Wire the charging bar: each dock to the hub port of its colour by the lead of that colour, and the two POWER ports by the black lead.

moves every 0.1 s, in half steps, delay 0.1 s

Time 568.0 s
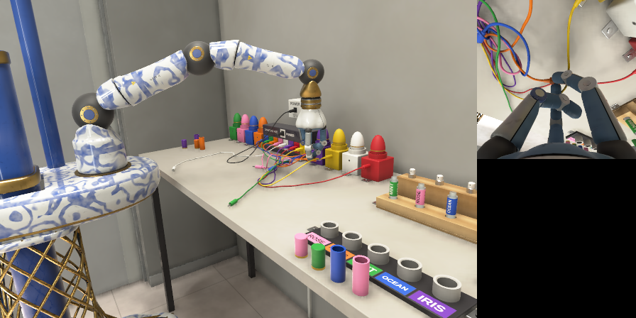C515 R551570505498600503563503422015t500528602i511495643m494502643e472492505

hold
hold
hold
R493498512500502502500
R485494525502504502500
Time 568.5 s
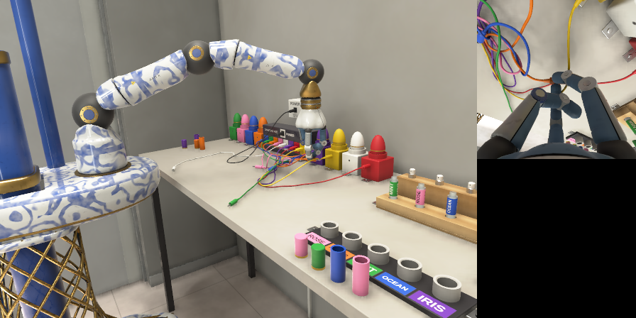C515 R551570505498600503562503422015t500528602i511495643m494503643e472491506

R476488539504506502500
R470486547506510504500
R467486552508512504500
R465486552508512504500
R465484552508510504500
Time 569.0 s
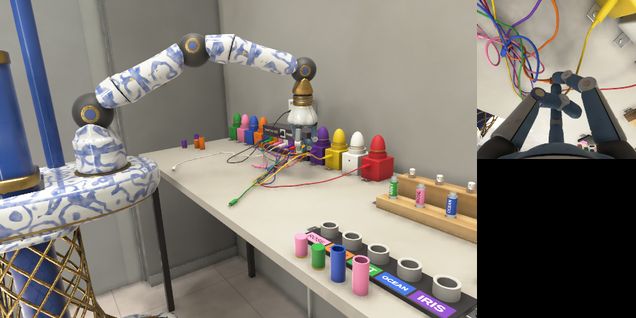C515 R544567517496600508556509418015t500528602i510494643m494504643e467483511

R470486549506510504500
R478492537504506504500
R485494523502504502500
R491496512502502502500
hold
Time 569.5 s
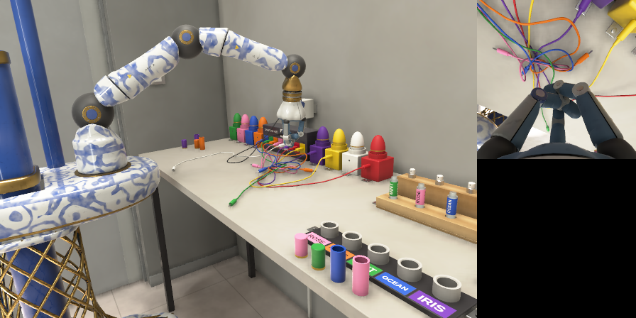C515 R537564527493599511550513415014t500528602i491491630m503504639e463479514

hold
Rt500500501
hold
hold
hold
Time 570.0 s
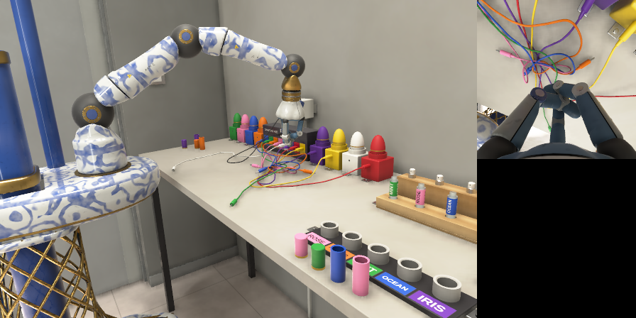C515 R537564527493599512550514415015t500528603i490491630m503503639e464479514

hold
Ri511510511m487503507
Ri518514514m480506507
Ri518513513m480506506
Rt500500499i518512509m488503502
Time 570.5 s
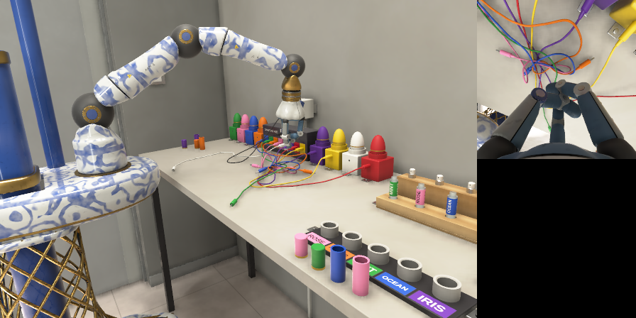C515 R537564527493599512550514415013t500528603i496496636m494508645e464479514

Ri515509505
Rt500501500
Rt500500501
hold
hold
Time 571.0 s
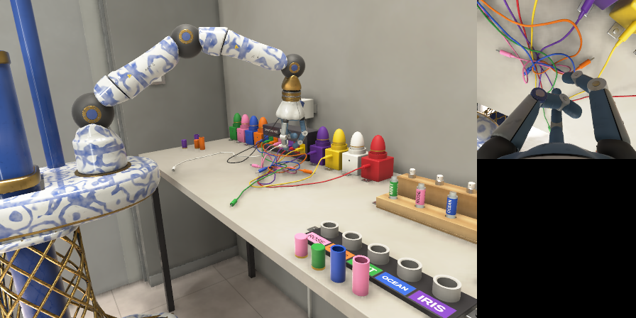C515 R537564527493599512550514415030t500528603i518510646m482510647e464479514

hold
R494510496498492500500
R486518493496480498500
R482512491494458496500
R481502489492440494500
R483500487492430492500
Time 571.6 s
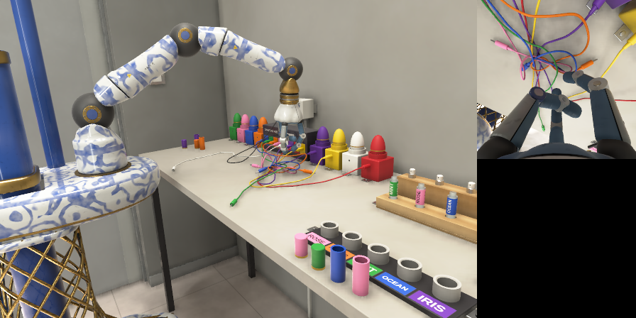C515 R535567526493599509563511423030t500528603i518510646m482510647e463478514

R484498489492428490500
R484498489492428490500
R484498489495428488500
R487498487497428488500
R487496487499428488500
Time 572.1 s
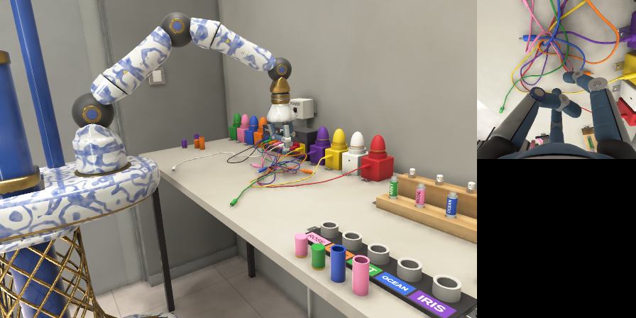C515 R530567522502600500599498485030t500528603i518510646m482510647e456468512

R489496487501430488500
R489498487502430490500
R491498486504428490500
R491498488504428490500
R493498488506430490500
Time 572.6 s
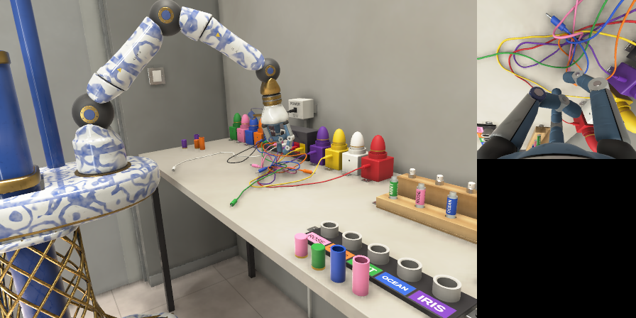C515 R528566519511599506587487548030t500528603i518510646m482510647e452462502

R493500488508428490500
R495500486510426492500
R495498488510428494500
R496498490512428497500
R496500490512428497500
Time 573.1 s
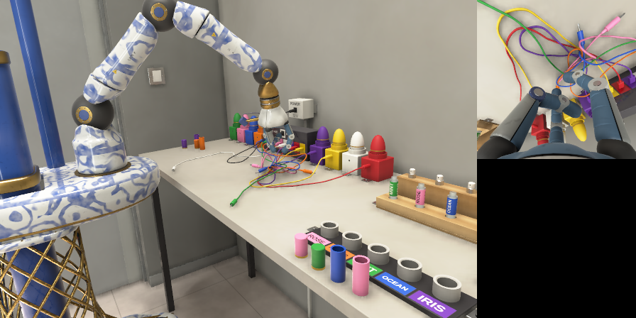C515 R526565517509597522538476589031t500528603i518510646m482510647e453463487

R496500490514428499500
R494498492514428501500
R496498492514428501500
R496500492514428503500
R494500494512430505500
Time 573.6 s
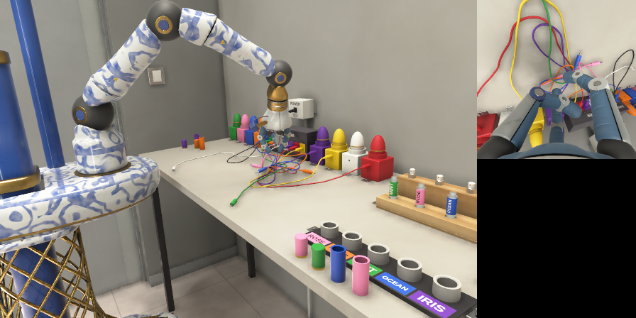C515 R525565514491594534476465590031t500528603i518510646m482510647e460473476

R492498494510434504500
R488496491508452504500
R486496491504474504500
R490498494
R496500498500498500500
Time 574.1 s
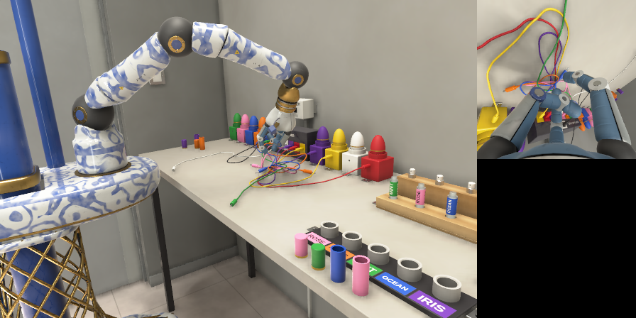C515 R522564512473591533442458570030t500528603i518510646m482510647e464479475

hold
hold
B500501500
B500507500
B501519500
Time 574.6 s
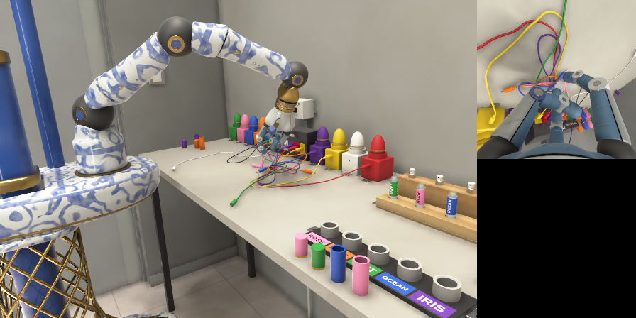C515 R521564512473591533442458570030t500528603i518510646m482510647e463479476

B502532500
B502542500
B502549500
R498498500 B502551500
B502549501
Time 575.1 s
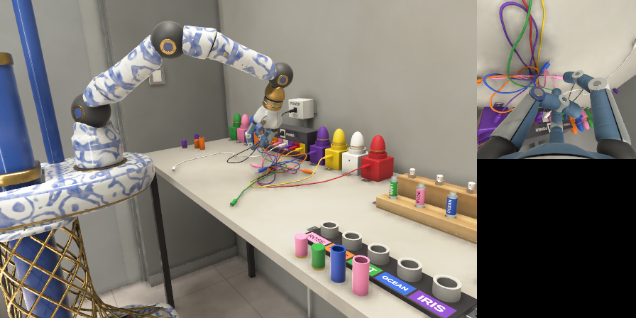C515 R511564532473591533442458570031t500528603i518510646m482510647e453479495

B502541501
B502530500
B501518500
hold
hold
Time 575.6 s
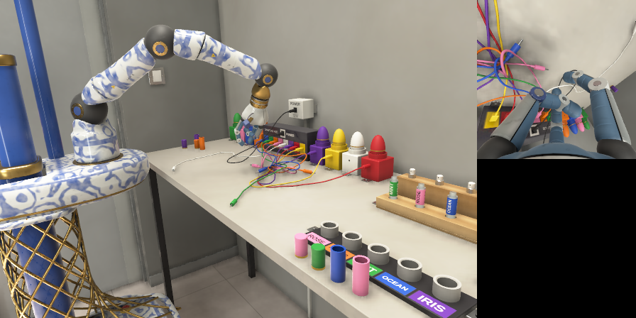C515 R504564545473591532442458570031t500528603i518510646m482510647e447479508

hold
hold
hold
hold
hold
hold
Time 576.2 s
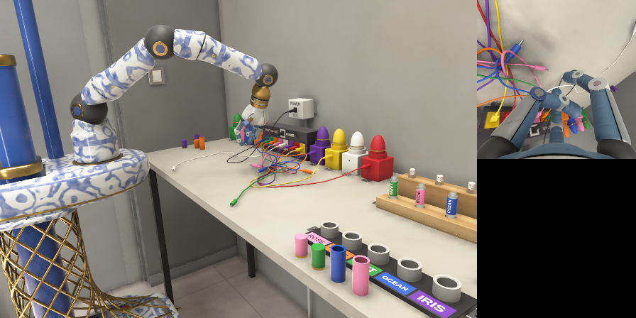C515 R504564544473591532442458570030t500528603i518510646m482510647e447479507

R504516504
R512536509
R523552517
R531560522
R525552517
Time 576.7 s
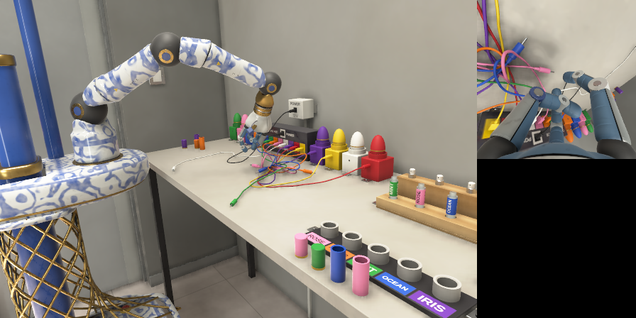C515 R509573548473591533442457570030t500528603i518510646m482510647e452488510

R512538509
R502518502
hold
hold
hold
R500506506500498500500
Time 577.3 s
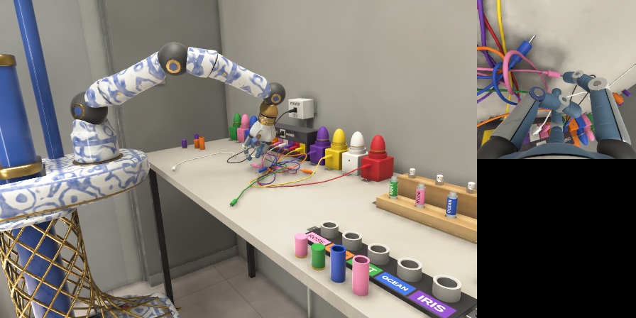C515 R510579549473591533442458570031t500528603i518510646m482510647e454491511

R497514514500496500500
R497522512500494500500
R498528504500494500500
R500528500
R500524500
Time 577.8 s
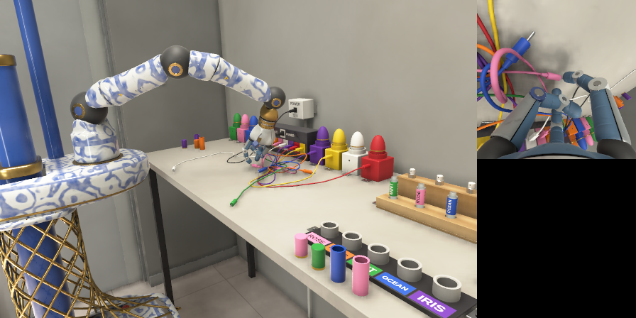C515 R510583551472591532440458568031t500528603i518510646m482510647e455494512

R500514500
R500506500
R500504500
Ri499500500m499499500
hold
Ri498500501m498498501
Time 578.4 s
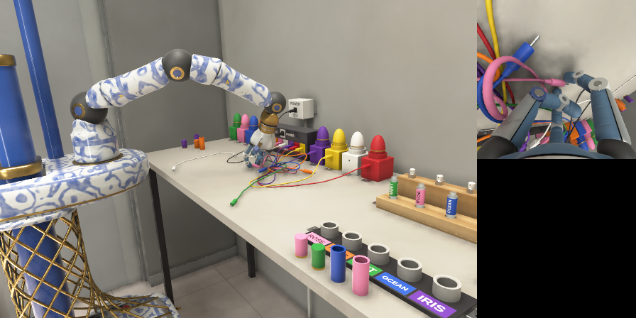C515 R510586550472591532440458567031t500528603i518511647m482511647e456496512

Rm498497501
R500502500i498499501m497496501
R502500498
R506500494
R511500488i501500498m501501499
R513500485i502500499m502502499
R511502486m503502498
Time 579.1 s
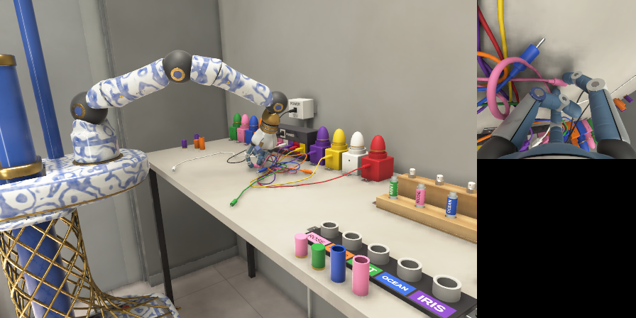C515 R511586549472591532440458567030t500528603i517510647m481510647e456497512

Ri501500500m501501499
Rm499500500
Rm499499501
Rm499499501
R498500502
R496500504
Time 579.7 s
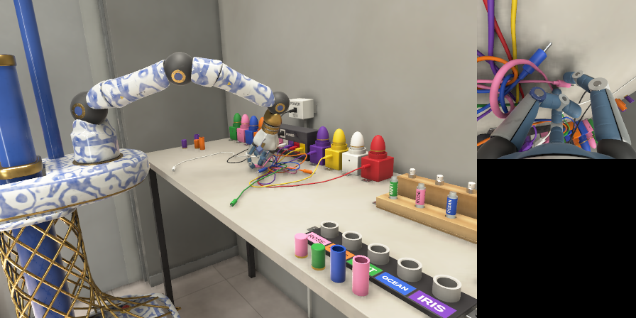C515 R512586548472591532440458568030t500528603i518510646m482511646e457498512

hold
Rm499500501
R500500500
Rm498501501
hold
R500500500500496500500m497501501
